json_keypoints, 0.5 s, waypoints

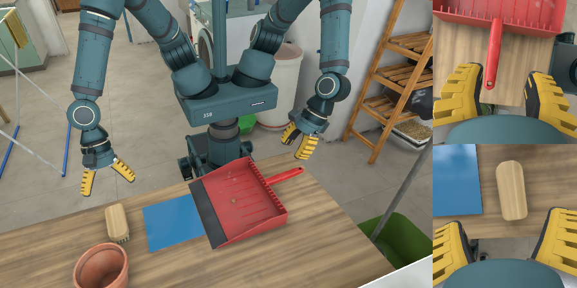R 476 -482 948, 37 3 -93, 8 -100 1, 78. L 527 35 952, 1 -44 -90, -100 -1 -1, 49. Camera 1017 -360 1466, -73 24 -64, 34 94 -4
{"right": {"points": [430.8, -485.2, 1058.9, 471.8, -433.5, 947.4, 479.7, -530.8, 947.9]}, "left": {"points": [525.7, 88.7, 1060.0, 492.1, 35.2, 952.3, 561.4, 35.7, 952.7]}}

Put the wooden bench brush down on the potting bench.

{"right": {"points": [415.9, -475.8, 1081.7, 456.2, -424.0, 970.1, 464.1, -520.7, 970.3]}, "left": {"points": [509.3, 95.3, 1082.2, 475.9, 42.1, 974.4, 543.8, 42.6, 974.5]}}
